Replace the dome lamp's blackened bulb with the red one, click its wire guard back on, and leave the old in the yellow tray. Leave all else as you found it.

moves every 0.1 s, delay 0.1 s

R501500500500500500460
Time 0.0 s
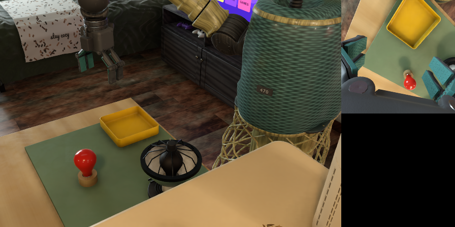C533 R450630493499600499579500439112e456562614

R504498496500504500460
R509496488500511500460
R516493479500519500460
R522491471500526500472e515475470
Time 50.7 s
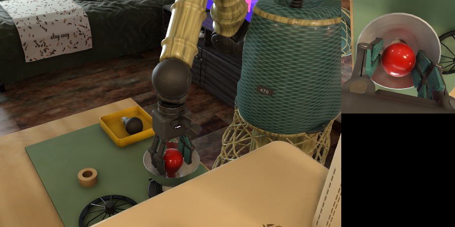C533 R503657429500600500413500450071e531530523

R500500500500493500500
R500500500500481500500
R500500500500467500500e473503509
R500500500500455500500
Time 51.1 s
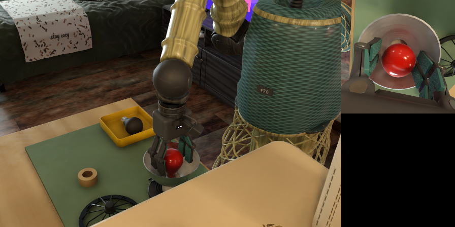C533 R503657429500600500425500434071e525531525

R500500501500449500500e458508514
R500500501500447500500
R500500500500447499500
R501500499500447499500e457516512
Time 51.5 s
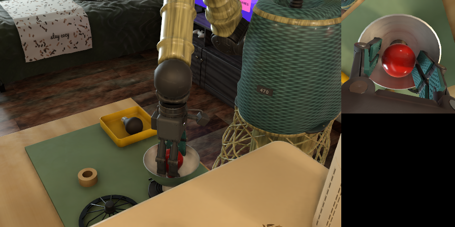C533 R503657429500600500482500402071e512534529

R500500500499447500500
R499500501499447500500e461519511
R501500500500447499500
R500500499500447499500
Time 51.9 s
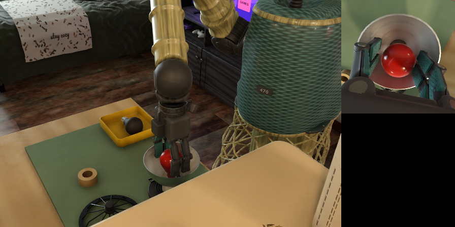C533 R503657429500600500567500426071e490543535

R500500500500447500500e468523506
R501500501500447500500
R500500500500447500500e471524505
R500500499500447499500
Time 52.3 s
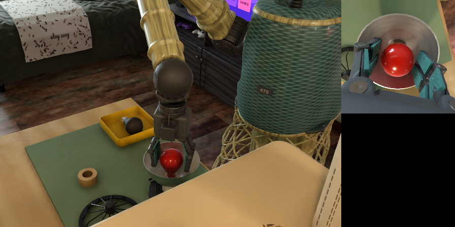C533 R503657429500600500600500498071e477553538

R500500500500446499500
R501500500500446500500e478524503
R501500500500447500500
R500500500500447499500
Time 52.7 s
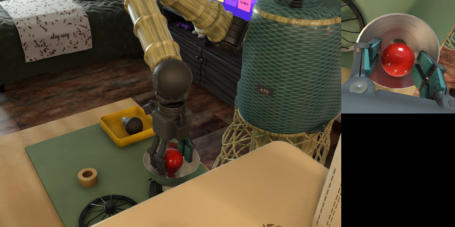C533 R503657429500600500570500572071e467564539

R500500500500447499500e483522502
R501500500500447500500
R500500500499447500500e485522501
R501499500499447499500
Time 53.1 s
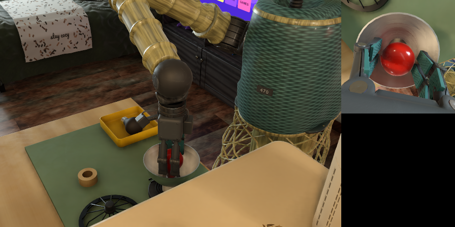C533 R502657429500600500496500600071e460573539

R500500500500447499500e488521500
R500500500500446500500
R501500500500452500500e491517499
R501500500500462500500
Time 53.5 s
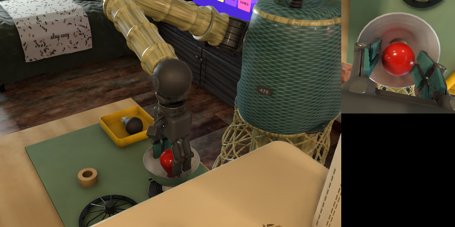C533 R502657429500600500425500566071e456581539

R500501500500475500500
R500500500500489500500
hold
hold
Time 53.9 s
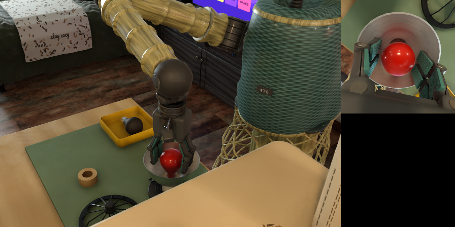C533 R502657429500600500409500541071e455583539

hold
R501500500500500500483
hold
hold
hold
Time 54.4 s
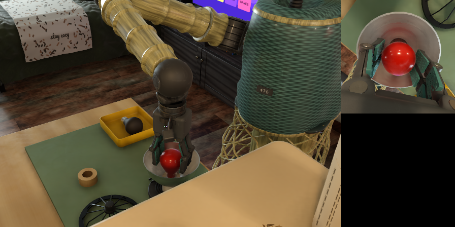C533 R502657429500600500409500541057e455583539

R501500499500507500500
R500501499500519500497e502496499
R501502499500532501500
R500502499500544501500e508486500
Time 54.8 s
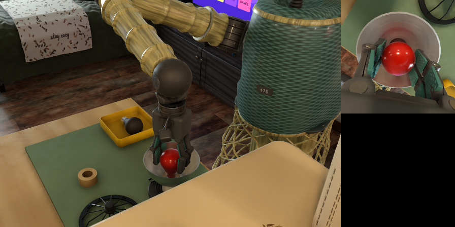C533 R502657429500600500418500558057e456580539

R500503499501552500500
R500503500501554500500e511483499
R500503500501554501500
R500503500501554501500e513481498
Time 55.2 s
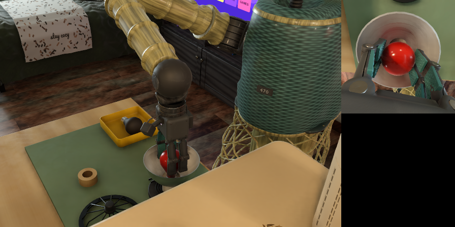C533 R503657429501600500481501598057e461572539

R500503500501555501500
R500503500501554500500e516480497
R500502500501554500500
R500502501501554500500e518479497
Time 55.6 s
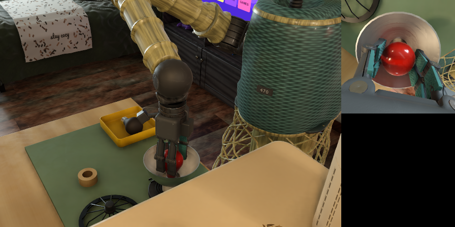C533 R503657429500600499550500587057e465566539

R500502501501554501500
R500502501501554500500e522478495
R500502501501554500500
R501502501501554500500e526478494
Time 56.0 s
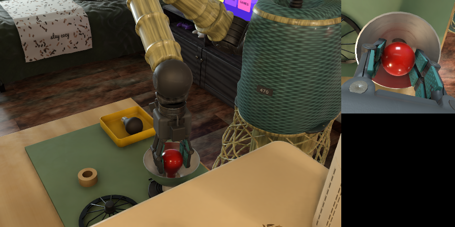C533 R502657429500600499599500512057e477553538

R501502501501553500500
R501502501501553500500e530478493
R501502501501554501500
R501502501501554501500e535479491
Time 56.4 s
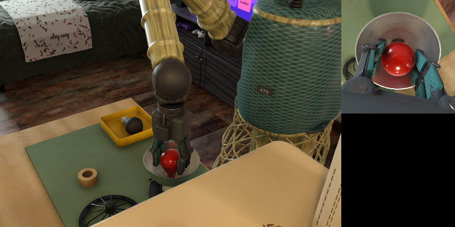C533 R502657429501600499577499437057e490543535

R501502501501554500500
R501502501501554500500
R501502501501553501500e542483487
R502501501501553501500
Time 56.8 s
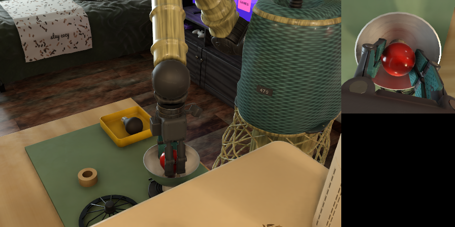C533 R502658429501600499516499401057e502537532

R501501501501554501500e543488485
R501501500502554501500
R501501500501548500500
R501501500501538500500
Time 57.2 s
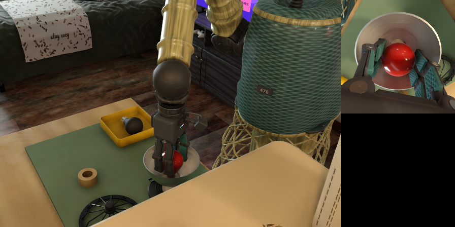C533 R502658429500600500433500426056e524531526

R501501500501525500500e521499491
R501501500501512501500
hold
hold
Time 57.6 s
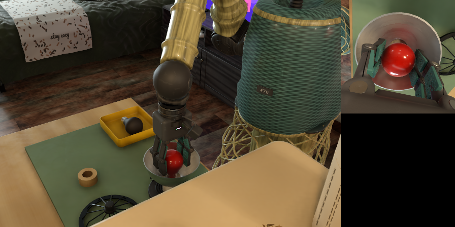C533 R503658429500600500414500448057e530531523

R500500500500501500515
hold
hold
hold
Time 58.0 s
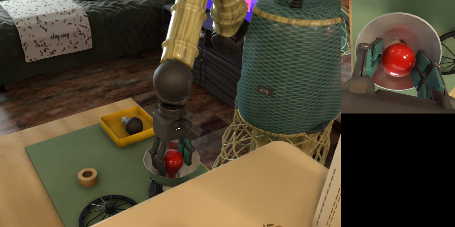C533 R502658429500600500414500449072e530531523

R500498500
R500490500500499500500
R500480500500497500500
R498468498500494500500e495492515
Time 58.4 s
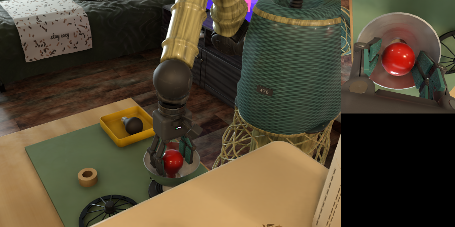C533 R502656429500600500414500449072e530530524

R493462495500491499500
R478472486500487499500
R464487477500484500476
R457499471500483500500
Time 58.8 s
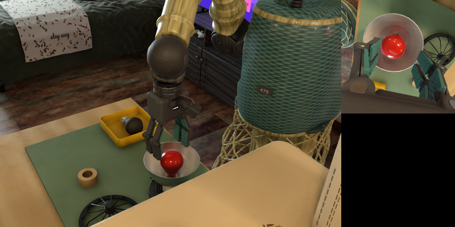C533 R498642426500600500422500438072e525529529

R455503470500483500500e462529481
R456505472500483500500e462532481
R458510473500483500500e466533480
R464520476500485501500e472533480
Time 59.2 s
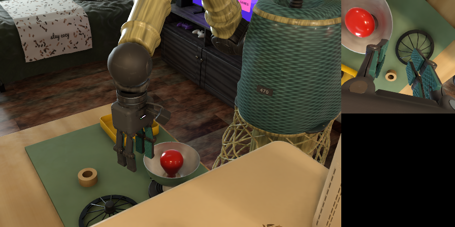C533 R479642414501600500440501420048e510541521

R472527480499488501500e478531481
R482526487499492500500
R490521493499495500500
R496511497
